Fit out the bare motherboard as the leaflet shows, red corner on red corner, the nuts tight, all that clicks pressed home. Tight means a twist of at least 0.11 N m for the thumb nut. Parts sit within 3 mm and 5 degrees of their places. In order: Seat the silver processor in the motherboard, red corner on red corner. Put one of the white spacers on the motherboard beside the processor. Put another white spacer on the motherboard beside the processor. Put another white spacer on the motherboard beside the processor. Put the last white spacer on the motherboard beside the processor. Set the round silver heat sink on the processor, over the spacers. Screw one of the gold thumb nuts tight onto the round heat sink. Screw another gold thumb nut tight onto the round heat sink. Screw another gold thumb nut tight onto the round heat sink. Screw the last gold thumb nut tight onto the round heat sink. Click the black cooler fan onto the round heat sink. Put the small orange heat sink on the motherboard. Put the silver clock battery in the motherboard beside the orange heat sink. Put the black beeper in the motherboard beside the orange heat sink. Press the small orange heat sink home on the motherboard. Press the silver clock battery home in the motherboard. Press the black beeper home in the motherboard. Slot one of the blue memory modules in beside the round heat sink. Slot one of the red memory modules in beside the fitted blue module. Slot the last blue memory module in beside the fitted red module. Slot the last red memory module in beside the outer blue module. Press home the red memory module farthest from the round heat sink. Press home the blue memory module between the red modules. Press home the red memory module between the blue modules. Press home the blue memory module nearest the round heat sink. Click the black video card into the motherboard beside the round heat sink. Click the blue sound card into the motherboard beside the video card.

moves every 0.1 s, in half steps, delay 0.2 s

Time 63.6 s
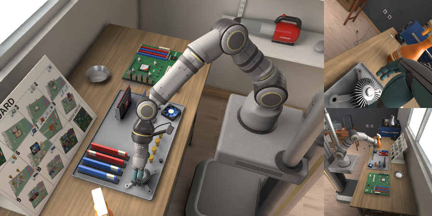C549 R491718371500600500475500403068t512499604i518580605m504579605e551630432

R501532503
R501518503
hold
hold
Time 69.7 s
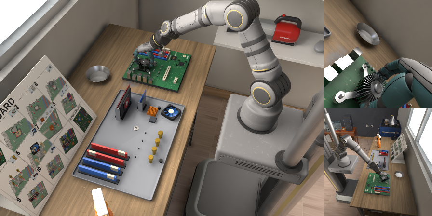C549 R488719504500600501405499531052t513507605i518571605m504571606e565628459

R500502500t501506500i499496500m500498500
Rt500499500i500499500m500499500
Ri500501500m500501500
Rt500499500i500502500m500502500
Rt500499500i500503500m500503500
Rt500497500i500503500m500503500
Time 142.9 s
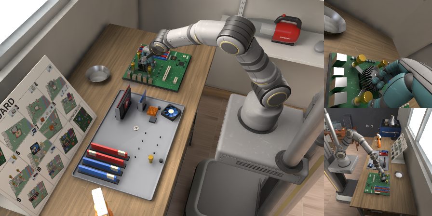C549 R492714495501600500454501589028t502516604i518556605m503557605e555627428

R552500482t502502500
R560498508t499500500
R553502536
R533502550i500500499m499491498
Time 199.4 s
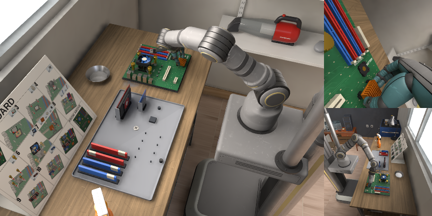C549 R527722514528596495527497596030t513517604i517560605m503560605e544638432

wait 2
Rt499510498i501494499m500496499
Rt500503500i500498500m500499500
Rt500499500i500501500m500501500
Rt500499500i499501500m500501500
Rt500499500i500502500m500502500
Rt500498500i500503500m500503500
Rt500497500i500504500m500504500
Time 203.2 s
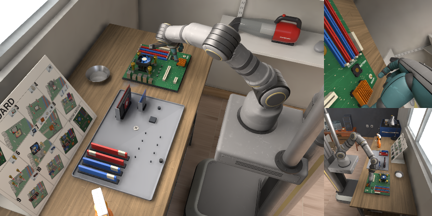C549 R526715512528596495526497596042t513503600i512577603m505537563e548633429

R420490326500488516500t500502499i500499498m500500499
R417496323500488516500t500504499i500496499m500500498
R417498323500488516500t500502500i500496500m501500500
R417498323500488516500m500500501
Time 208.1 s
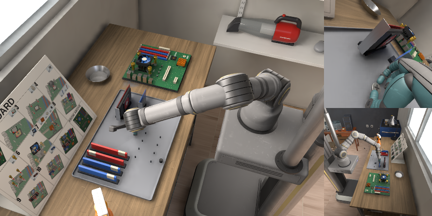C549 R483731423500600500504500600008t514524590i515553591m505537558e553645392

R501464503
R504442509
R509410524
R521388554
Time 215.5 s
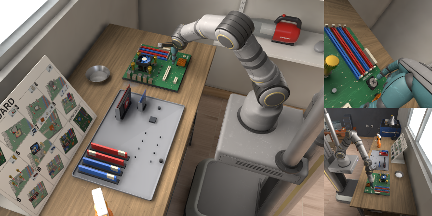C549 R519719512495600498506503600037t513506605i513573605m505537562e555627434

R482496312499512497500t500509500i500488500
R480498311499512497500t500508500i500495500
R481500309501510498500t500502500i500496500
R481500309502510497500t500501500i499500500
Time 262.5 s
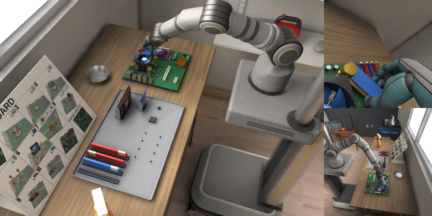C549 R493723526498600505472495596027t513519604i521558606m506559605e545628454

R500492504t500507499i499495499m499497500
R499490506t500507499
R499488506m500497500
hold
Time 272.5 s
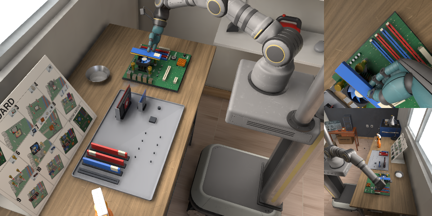C549 R492711514469528409509596526003t513531605i521546606m505547605e557640497

hold
R502498501
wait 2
R505490508515500495500
R508484514532500489500
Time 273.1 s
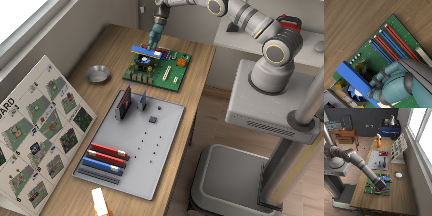C549 R493710515469528409509596526003t513531605i520546605m505547605e557640497

R509476520551500481500
R511474521563498477500
R511476521568500475500
R509482517571500475500
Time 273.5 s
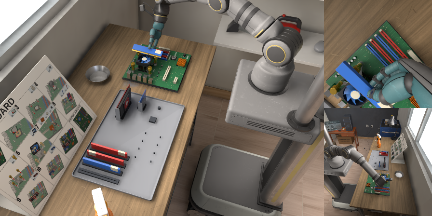C549 R494708517471544415515590541003t513531605i520546605m505547605e556635494

R507488511574500474500
R505494508574500474500
R503496507574500474500
R503500507574500474500
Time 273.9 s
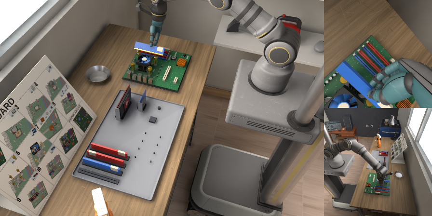C549 R496707520479575437525566570003t513531605i520546605m505547605e554624482

R502502504574500474500
R502504504574500474500
R502510501574498474500
R501518503571498475500
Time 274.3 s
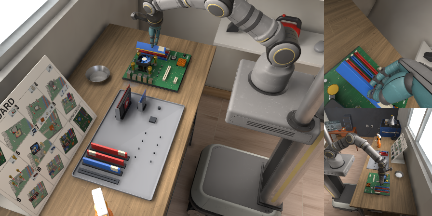C549 R497708522491595469532532589003t513531605i520546605m505547605e550622467

R500530500559498479500
R500536500544500484500
R500530500528500491500
hold
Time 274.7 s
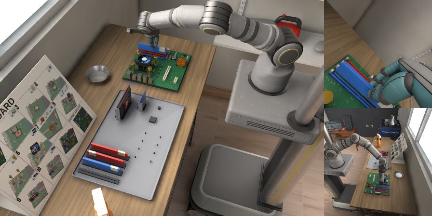C549 R497711523503600503533496594003t513531605i520546605m505547605e544629453

hold
Rt502511496
hold
hold
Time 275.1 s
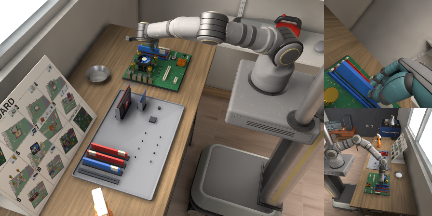C549 R497714523506599513533486593003t513531605i520546605m505547605e542635448

hold
R501500503496500502500
R500502504492500505500
hold
R500500504493500503500
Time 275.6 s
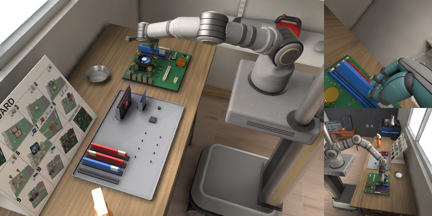C549 R497714523506599512533487593003t513531604i520546605m505547605e542635448

hold
hold
hold
hold
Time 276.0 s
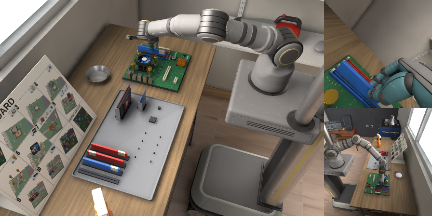C549 R497715524504600509533490594003t513531604i520546605m505547605e543634450

hold
R502500501
hold
hold
R502500501
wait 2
R502500501501500498500
R502502501
R502508501
R502512501
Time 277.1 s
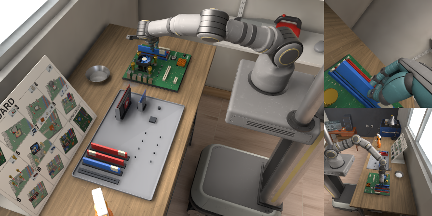C549 R497715524504600509533490594003t513531604i520546605m505547605e543634450

R499514502
R499514502t503511496i499495499
R499514502
R502514501
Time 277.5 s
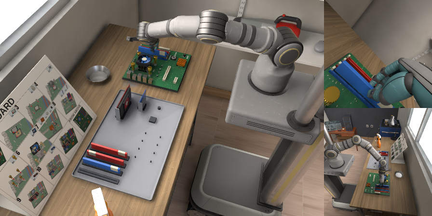C549 R498717524505599509533490594003t513531604i520546605m505547605e542635450

hold
hold
R500510500
Rt502509497i498493497m499494497
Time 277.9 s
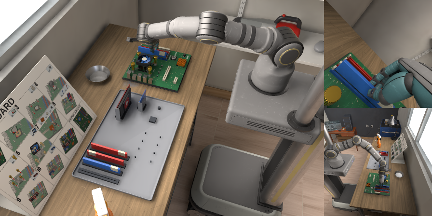C549 R498717524504599510533489594002t514532604i520547606m505548605e542636450

hold
hold
R501510503494502499500t503518493i498490496m500491496
R502512504487502499500t505529486i496484493m499485493
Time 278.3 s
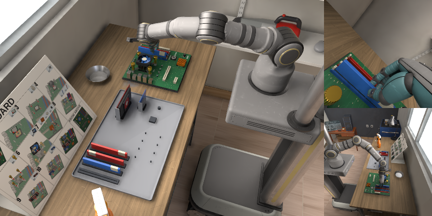C549 R497718524504599510533489594002t513532604i520546606m505547605e542636450

R501516503487502499500t506534480i495481491m499483490
R499520502m497482490
R498526499
R498532496
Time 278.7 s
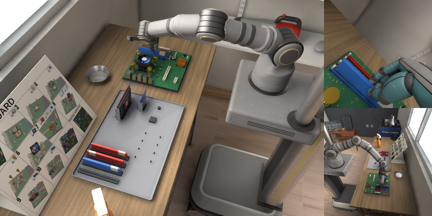C549 R498718524505600505534494594000t514533604i523545606m507547605e542635452

R499536495t504532481m498483490
R499538495
hold
hold
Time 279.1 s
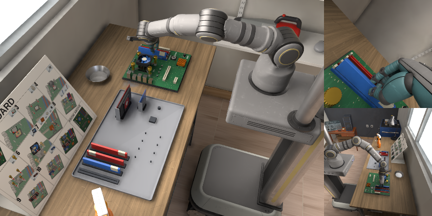C549 R498719525504600504534494594000t513534603i522546606m505548605e542636453

R500524496
R501514498
R501504498
R503498499
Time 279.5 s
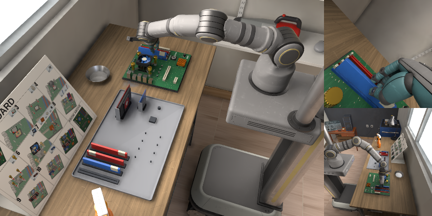C549 R497719525504600505534494594000t513535603i522547606m505548605e542636453

hold
R502500501
hold
hold
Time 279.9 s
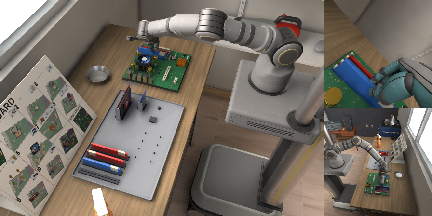C549 R497718524505600504534495594000t513534603i522547606m505548605e542635453

R501500498
R500500496
R500500493
R498502492
R500502493
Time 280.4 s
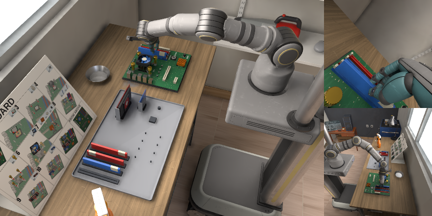C549 R497718524505600504534495594000t513534603i522547606m505548605e542635453

hold
hold
hold
R501506498
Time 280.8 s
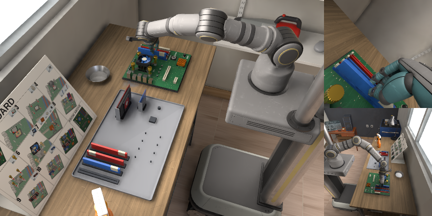C549 R497718523505600504534495594000t513534603i522546606m505547605e542635452

R500508500
R500514500
R501520498
R499526497
R500532496
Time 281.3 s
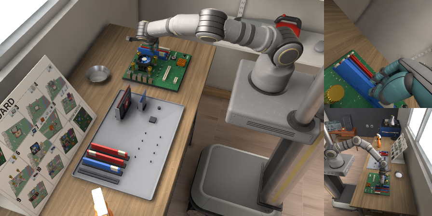C549 R497718524505600504534494594000t513534603i522546606m505547605e542635453

R500538496
R500542496
R500540496
R500538496
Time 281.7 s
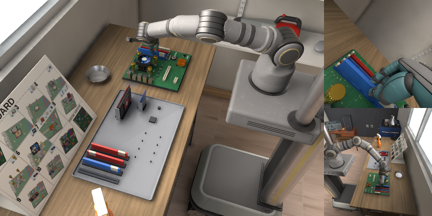C549 R497719523504600505534494594000t513534603i522546606m505547604e542636453

R499528497
R501516498
R502506501
R502500501
R502500501
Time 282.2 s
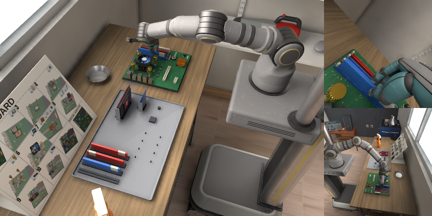C549 R497719523504600505534494594000t513534603i522546606m505547604e542637453

R502500501
hold
hold
hold
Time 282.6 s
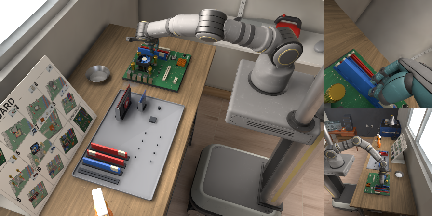C549 R497719523505600504534495594000t513533604i522546606m505547605e542636453

Rt502518492i496490496m500491496
Rt499500500i500499500m500499500
Rt500499500i500501500m500501500
Rt500499500i500502500m499502500
Rt500499499i500502499m500502499
Rt500498500i500503500m500503500
Rt500496500i500506499m500505500
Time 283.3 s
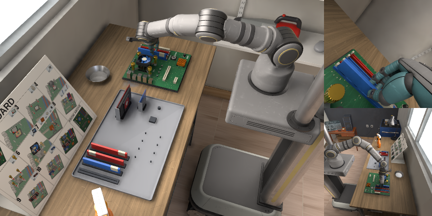C549 R497719523505600504534495594005t513531604i522548606m505549605e542635453

Ri499504500m500503501
Ri498502500
hold
hold
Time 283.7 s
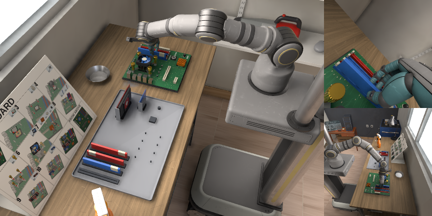C549 R497719523505600504534495594013t513527604i522553605m505553605e542636453

R501496505
R501480505
R501454505
R502420504
R502392501
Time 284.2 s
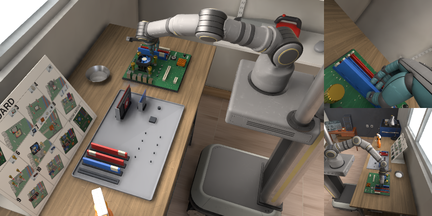C549 R497719524505600504534495594014t513527604i520553606m505553605e542635453

R502384501
R502398501
R501426503
R501456503
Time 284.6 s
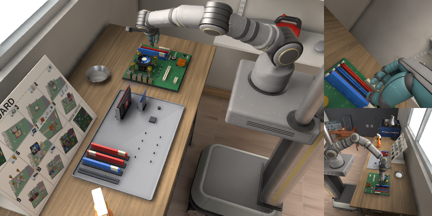C549 R498705524505600504534495594014t513527604i520553606m505553605e545628452

hold
R500492500
hold
hold
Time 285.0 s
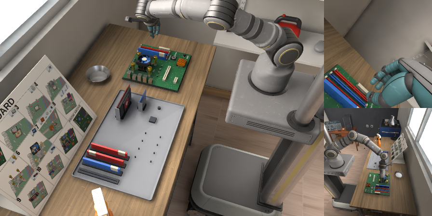C549 R498696524505600504534495594014t513527604i520553606m505553605e547623452

hold
B501503500
B502511500
B504523500
B506536500
